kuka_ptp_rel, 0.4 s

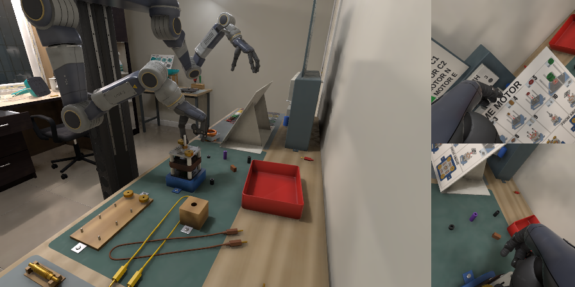R joints -24 9 2 105 18 -81 -28, 409 3 936, 0 0 -100, 61 80 0, 26, tips 6 18 123, 16 75 125, 6 43 74, -10 40 66, -21 40 59. L joints 103 55 -51 115 72 -98 -8, 332 448 1133, 0 0 -100, -100 0 0, 96, tips 15 12 123, 21 -106 124, 4 -106 125, -13 -107 122, -28 -104 102. Torso joints 685. Base. Camera 855 -501 1202, -53 75 -39, 81 59 2

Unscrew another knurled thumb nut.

R: PTP_REL {A1 0.37, A2 -4.96, A3 0.08, A4 5.34, A5 0.40, A6 -0.47, A7 -0.21}
R: GRIP(22.5)
R: SET_thumb({thumb_x 6.3, thumb_y 0.1, thumb_z 0.3})
L: PTP_REL {A1 -0.17, A2 0.08, A3 -0.04, A4 0.23, A5 -0.09, A6 -0.04, A7 0.36}
SET_base({forward 0.1, left 0.3, turn_left 0.05})
